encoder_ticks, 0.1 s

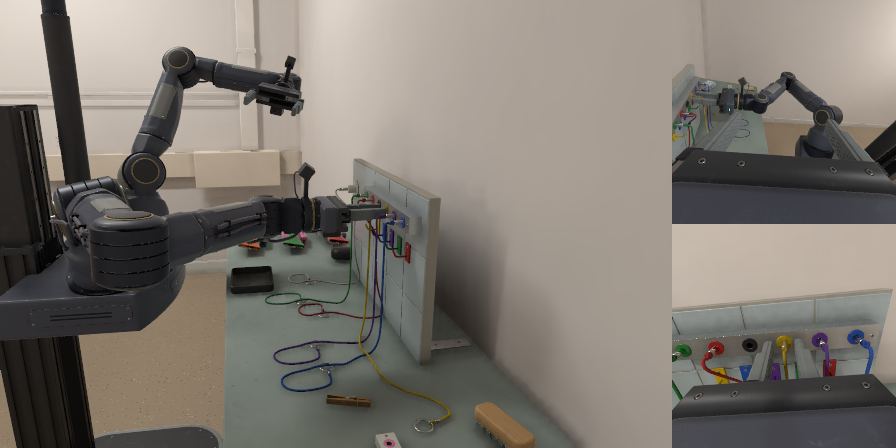R joints 63 69 77 120 -4 -52 96, 605 -240 263, 100 6 0, 6 -100 0, 27. L joints 23 20 28 85 48 93 92, 410 86 461, -27 -94 -20, -95 23 21, 110. Torso joints 525. Camera 374 -1130 488, 16 95 -27, 99 -16 1
2767,2838,2925,3415,2008,1456,3141,27,2305,2272,2371,3018,2591,3111,3094,110,525

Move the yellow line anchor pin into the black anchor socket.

2767,2835,2926,3417,2012,1456,3141,0,2305,2272,2371,3018,2591,3111,3094,110,525
